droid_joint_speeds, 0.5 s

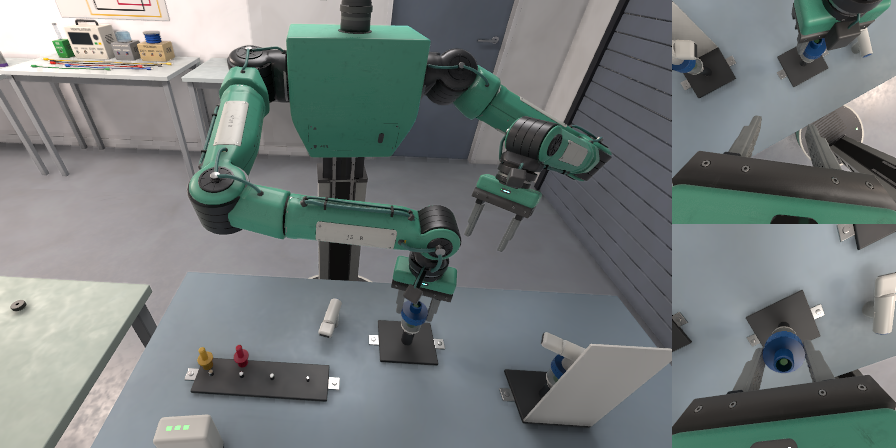R joints 75 5 -90 85 75 -88 -78, 544 96 117, 1 0 -100, -37 -93 0, 51. L joints 39 60 -34 135 -107 93 14, 455 250 232, 24 -24 -94, -71 -70 0, 60. Torso joints 795. Camera 958 -109 676, -78 7 -62, 7 100 2

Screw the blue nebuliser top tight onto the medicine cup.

[-0.14, 0.00, 0.18, 0.00, -0.15, -0.13, 1.97, 0.61, 0.00, 0.00, 0.00, 0.00, 0.00, 0.00, 0.00, 0.46, 0.000]
